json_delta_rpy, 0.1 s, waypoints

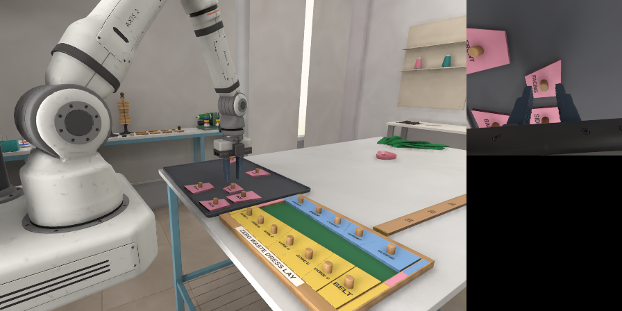R 480 125 50, 1 1 -100, 100 -9 0, 30. Base. Camera 54 -505 318, 54 80 -25, 83 -56 0

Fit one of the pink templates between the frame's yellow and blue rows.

{"arm": {"position": {"x": 0.1, "y": -0.3, "z": -4.0}, "rotation": {"roll": 0.1, "pitch": 0.7, "yaw": 0.0}}, "base": {"forward": -0.8, "left": 0.0, "turn_left": 0.0}}
